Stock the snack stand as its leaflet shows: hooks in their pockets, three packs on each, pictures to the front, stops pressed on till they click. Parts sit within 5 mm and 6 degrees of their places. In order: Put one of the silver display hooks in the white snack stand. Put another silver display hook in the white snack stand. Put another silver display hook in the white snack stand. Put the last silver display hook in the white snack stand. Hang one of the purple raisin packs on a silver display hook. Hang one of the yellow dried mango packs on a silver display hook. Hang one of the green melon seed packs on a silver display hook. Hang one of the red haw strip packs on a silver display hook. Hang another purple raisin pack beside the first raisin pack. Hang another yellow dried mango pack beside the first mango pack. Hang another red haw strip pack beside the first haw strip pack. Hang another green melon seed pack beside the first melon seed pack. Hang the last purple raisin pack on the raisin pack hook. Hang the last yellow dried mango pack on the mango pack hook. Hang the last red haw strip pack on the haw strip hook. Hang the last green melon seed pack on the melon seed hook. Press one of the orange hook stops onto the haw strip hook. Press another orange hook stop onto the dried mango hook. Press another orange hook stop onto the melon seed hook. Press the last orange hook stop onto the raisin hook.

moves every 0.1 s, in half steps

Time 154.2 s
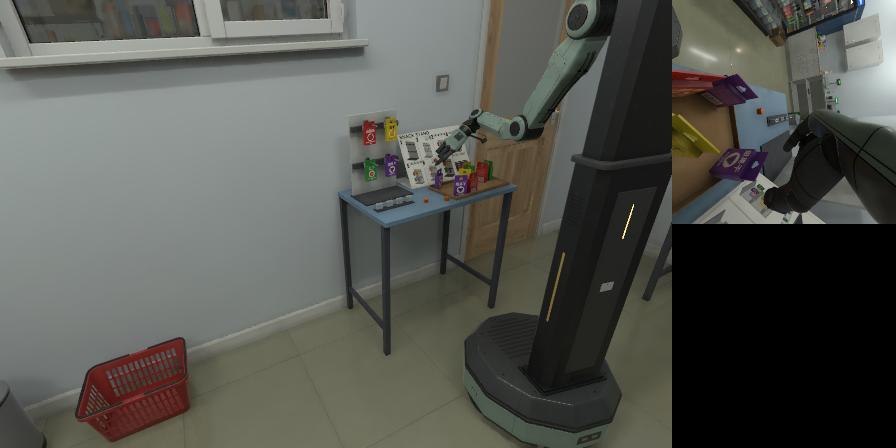C525 R624617666450579536440499420044t519513649i520600650m508552590r487548580e682566587

R500532498
R500516498
R500506500
hold
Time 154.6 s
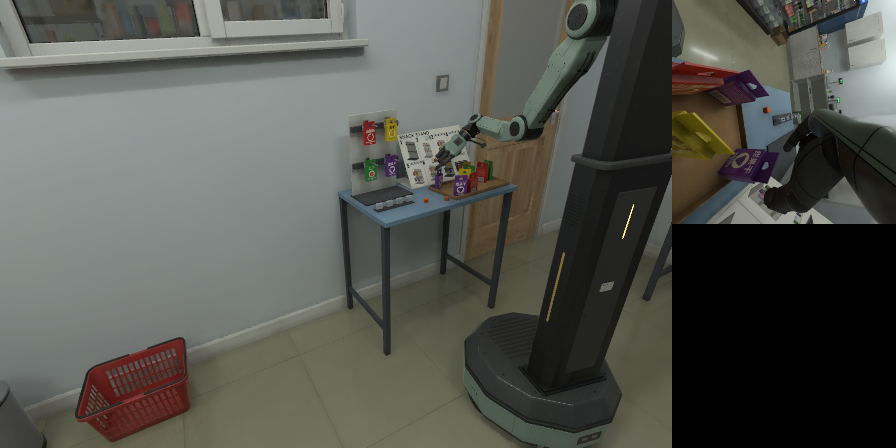C525 R624621666451579537440500420044t519513649i520600650m508552590r487548580e682566587

hold
hold
R500516498
R501532498501502498500
R500536500
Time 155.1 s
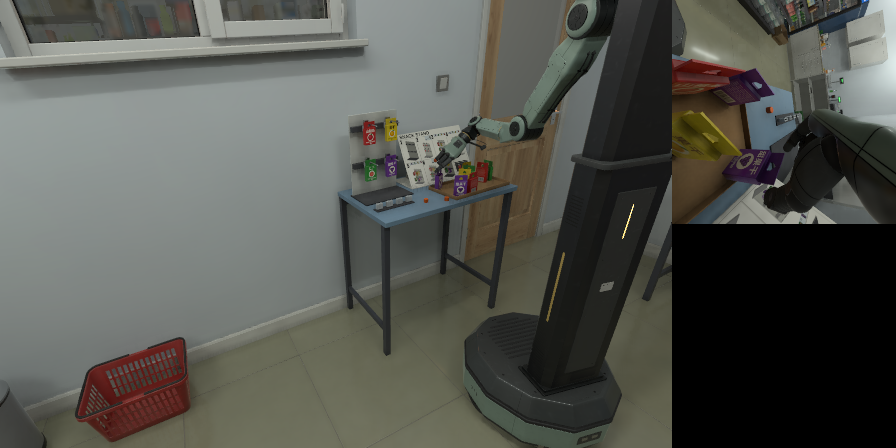C525 R624625666452579537439501420044t519513649i520600650m508552590r487548580e682566587

R500536500500502500500
R500530500
R500524500
R500512500
